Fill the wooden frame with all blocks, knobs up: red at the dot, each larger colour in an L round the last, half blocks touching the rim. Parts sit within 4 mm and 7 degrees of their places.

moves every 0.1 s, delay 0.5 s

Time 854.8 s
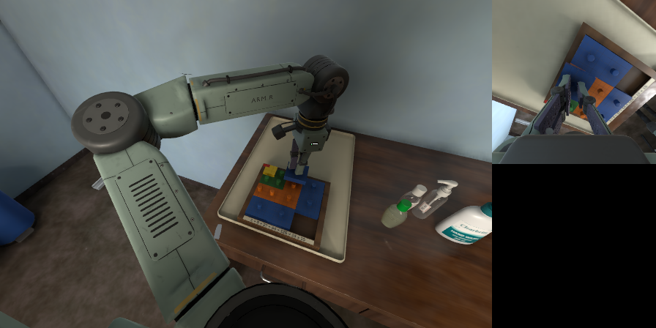C547 R536606341500600501510501400011e450550311

R501508479e498502500
R501508490499501499500e499503500
R501507497
hold
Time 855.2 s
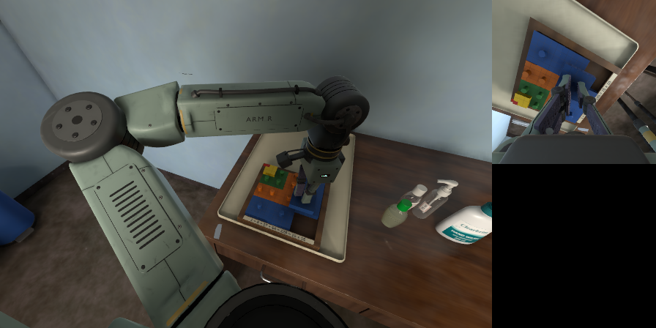C547 R536606319500600501507501400011e447547307

R500502500
hold
hold
hold
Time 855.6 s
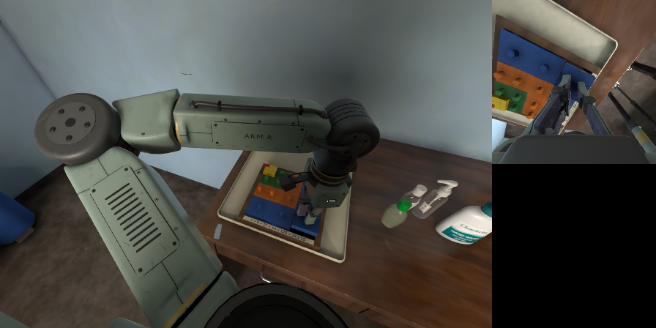C547 R536610312500600500506500400011e446548307

R500502501
R500504502
R500506502
R499506502
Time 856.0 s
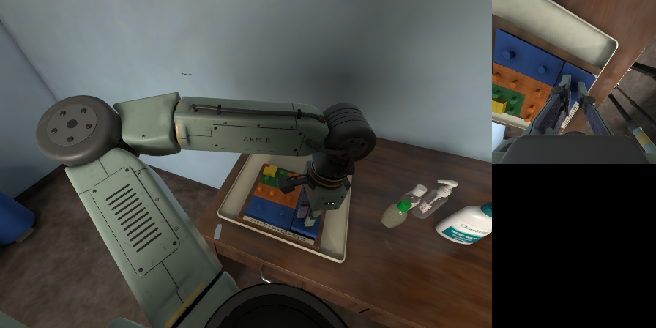C547 R536611311500600500506500400011e446549307

R499507501
R500508500
R500507500
R500505500
hold
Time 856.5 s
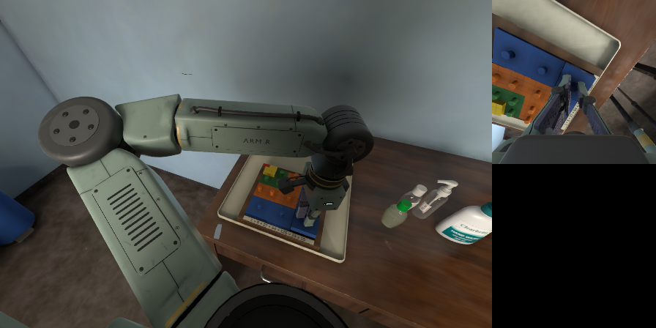C547 R536613312500600500506500400011e446550308

hold
R500500500500500500510
R500500500500500500506
hold
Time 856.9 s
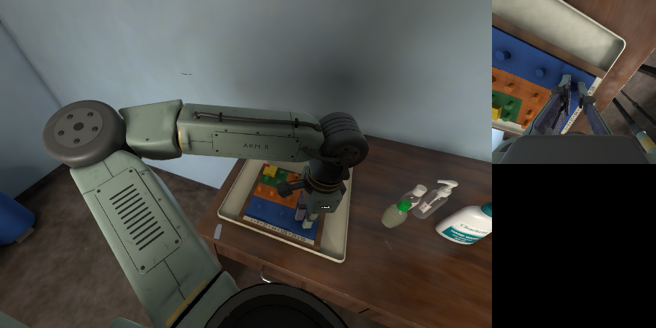C547 R536616312500600500506500400011e446551308

hold
hold
R500495500
R500488500
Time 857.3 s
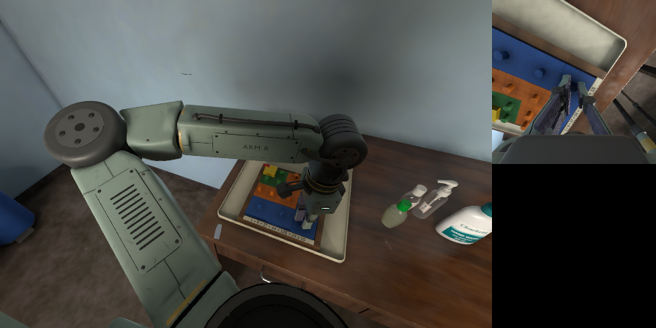C547 R536616312500600500506500400012e446551308

R500475501e501488495
R499464504500499500540e501484493
R495460511500499501540e499487493
R493460517499500500540e499490493
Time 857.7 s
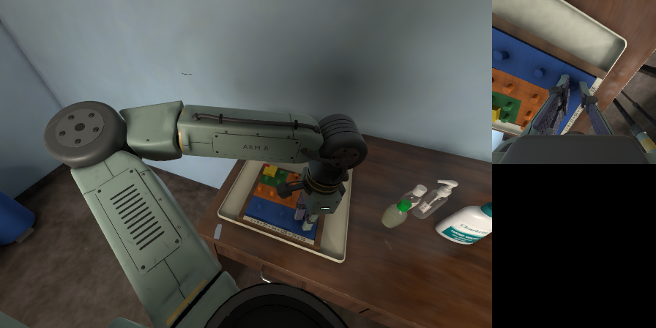C547 R536616312500600500506500400017e446551308

R492465519499500500540e499491494
R493472517500500500538
R495482512
R498492506
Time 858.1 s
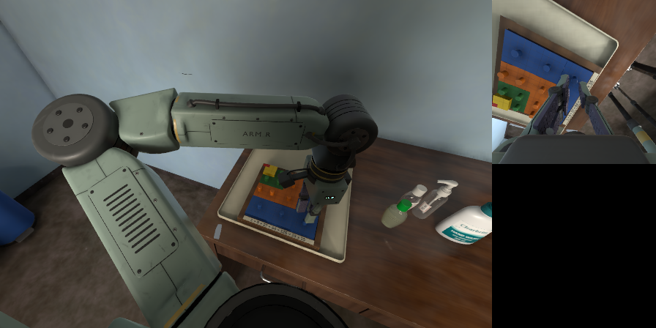C547 R536604314500600501506501400021e446546306

R499498503
R500499501
hold
R500500500
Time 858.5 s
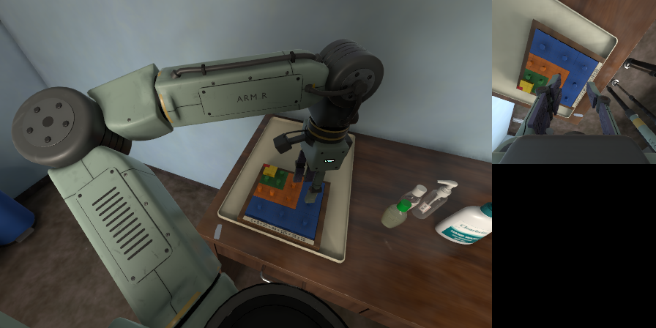C547 R533590321501600500506500400054e445544304

hold
hold
hold
hold
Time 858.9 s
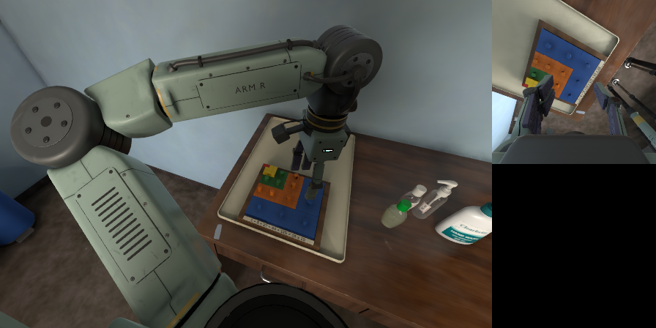C547 R532588322500600500506500400070e445543304

hold
hold
hold
hold
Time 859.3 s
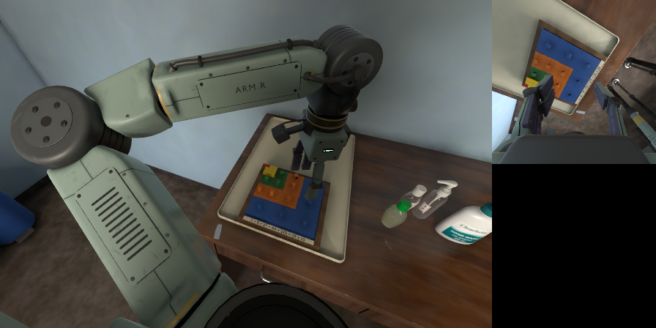C547 R532588322500600500506500400070e445543304

hold
hold
hold
hold
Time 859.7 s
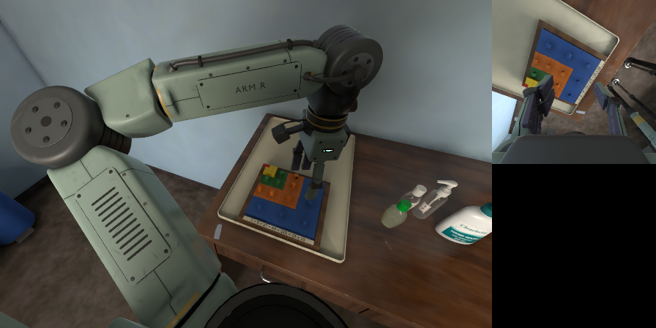C547 R532588322500600500506500400070e445543304

done
